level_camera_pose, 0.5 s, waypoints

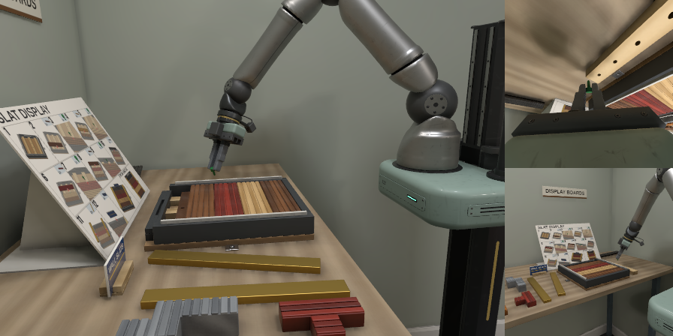R -110 233 1002, -31 90 -32, 74 2 -67, 11. Base. Camera 1150, -1 23 97, 100 3 0
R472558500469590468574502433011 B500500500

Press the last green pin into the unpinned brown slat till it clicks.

R477560497452572449573500432000 B500501500
